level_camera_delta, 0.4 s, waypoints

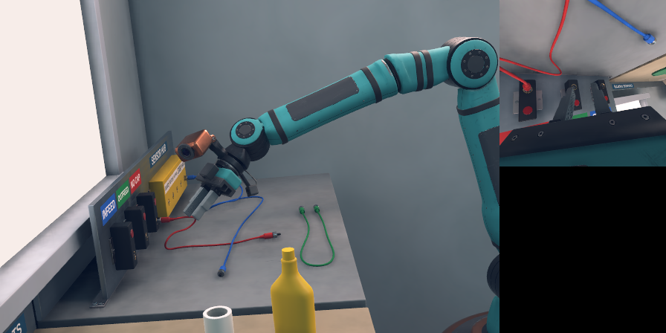R -170 408 1416, -65 63 -43, 56 1 -83, 31. Camera 507, -2 22 98, 100 10 0

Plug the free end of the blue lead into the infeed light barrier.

R538516419504440496500
